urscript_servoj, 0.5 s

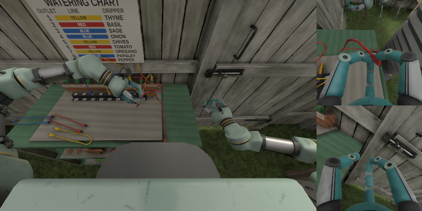R joints 40 72 -85 134 -18 -71 -146, 480 -302 162, 97 10 -22, 10 -99 0, 17, tips 0 -34 146, 8 4 147, -7 3 146. L joints 89 52 -94 112 -65 60 -126, 414 77 257, -19 -77 -61, -83 -21 52, 7, tips 0 25 131, 5 1 132, -5 1 131. Torso joints 426. Base. Head 0 53. Camera 99 -1 633, 60 0 -80, 0 -100 0
servoj([0.7029, 1.2603, -1.4899, 2.3369, -0.3176, -1.2363, -2.5465]) # right
rq_move(224) # right
set_thumb([0.000, -0.034, 0.146]) # right
set_index([0.008, 0.004, 0.147]) # right
set_middle([-0.007, 0.003, 0.146]) # right
servoj([1.5529, 0.9028, -1.6394, 1.9486, -1.1263, 1.0556, -2.2060]) # left
rq_move(242) # left
set_thumb([0.000, 0.025, 0.131]) # left
set_index([0.005, 0.001, 0.132]) # left
set_middle([-0.005, 0.001, 0.131]) # left
set_torso([0.426])
set_base([0.000, 0.000, 0.0000])
set_head([-0.0016, 0.9207])

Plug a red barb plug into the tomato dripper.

servoj([0.7043, 1.2606, -1.4895, 2.3387, -0.3138, -1.2365, -2.5488]) # right
rq_move(225) # right
set_index([0.007, 0.004, 0.146]) # right
set_middle([-0.006, 0.003, 0.146]) # right
servoj([1.5036, 1.0215, -1.2955, 1.9881, -0.9492, 0.9910, -2.7265]) # left
rq_move(218) # left
set_thumb([0.000, 0.012, 0.124]) # left
set_index([-0.020, 0.011, 0.106]) # left
set_middle([0.019, 0.011, 0.107]) # left
set_torso([0.424])
set_base([0.000, 0.000, 0.0001])
set_head([-0.0004, 0.9202])
